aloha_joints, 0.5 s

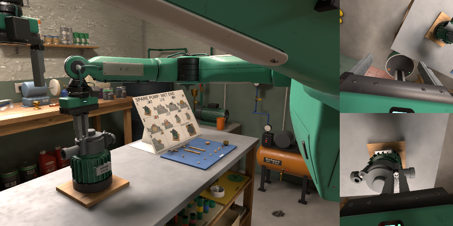R joints 87 15 -84 60 -95 93 57, 741 -80 1039, 0 1 -100, 19 98 1, 12. L joints 114 33 -99 81 -71 97 -133, 657 194 1225, 0 0 -100, 0 -100 0, 110. Torso joints 687. Base. Camera 228 518 1265, 33 -92 -21, -94 -34 -1
[1.986, 0.571, -1.734, 1.405, -1.240, 1.692, -2.315, 1.00, 1.525, 0.254, -1.469, 1.052, -1.655, 1.616, 0.987, 0.11, 0.687, 0.000, 0.000, 0.000]

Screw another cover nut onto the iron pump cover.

[1.986, 0.570, -1.734, 1.404, -1.240, 1.692, -2.316, 1.00, 1.512, 0.254, -1.446, 1.050, -1.674, 1.624, 2.038, 0.00, 0.687, 0.000, 0.000, 0.000]
